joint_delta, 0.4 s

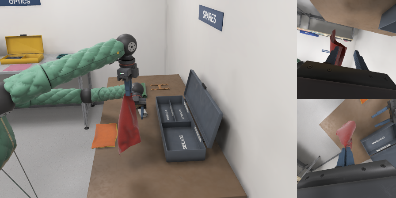R joints 131 29 -114 69 123 -100 56, 883 -217 1242, 0 0 -100, 35 94 0, 3. L joints 75 29 -59 81 121 -62 -50, 910 -24 1017, -2 -93 -38, 100 -2 0, 48. Torso joints 493. Base. Camera 928 -1254 1686, 4 91 -42, 100 -5 -2

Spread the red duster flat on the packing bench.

R500500500500500500499502 L500500500500500500500500 B500500500
